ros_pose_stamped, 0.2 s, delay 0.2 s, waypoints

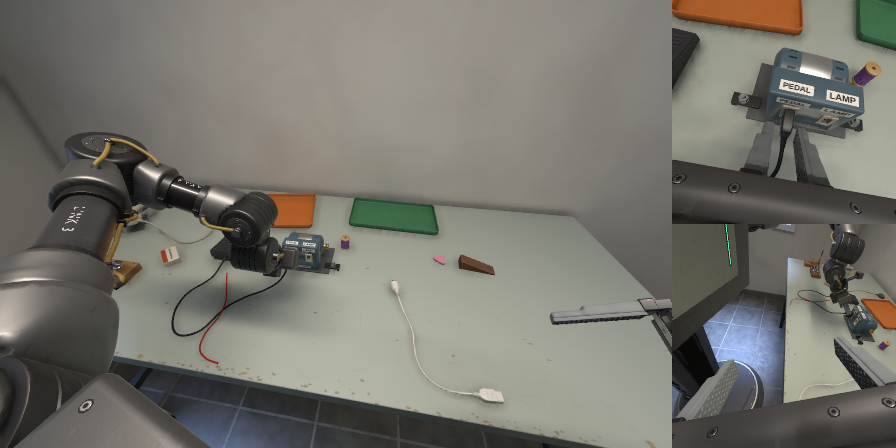R 340 -143 297, -20 86 -46, 85 39 36, 110. L 523 380 76, 64 20 -74, 29 -96 -1, 24. Base. Camera 129 39 576, 72 35 -60, 44 -90 0
right_pose: {position: {x: 0.3402, y: -0.1428, z: 0.2969}, orientation: {x: -0.380, y: -0.766, z: -0.398, w: 0.331}}
right_gripper: {position: 0.1100}
left_pose: {position: {x: 0.5227, y: 0.3801, z: 0.0761}, orientation: {x: -0.924, y: -0.133, z: -0.354, w: 0.055}}
left_gripper: {position: 0.0239}
base: {forward: 0.0000, left: 0.0000, turn_left: 0.000}

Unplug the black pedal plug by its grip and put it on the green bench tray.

right_pose: {position: {x: 0.3399, y: -0.1431, z: 0.2969}, orientation: {x: -0.380, y: -0.766, z: -0.398, w: 0.331}}
left_pose: {position: {x: 0.5406, y: 0.3844, z: 0.0561}, orientation: {x: -0.924, y: -0.130, z: -0.355, w: 0.052}}
